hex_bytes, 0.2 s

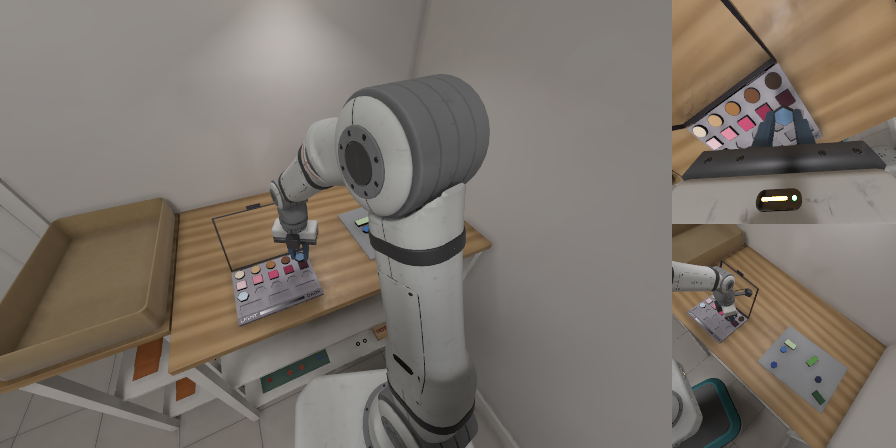R -104 538 439, 0 100 0, 100 0 -8, 26. Base. Camera 1408, 0 69 73, 100 0 0

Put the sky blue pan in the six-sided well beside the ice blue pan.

66C6418178077FB833CDE800800800
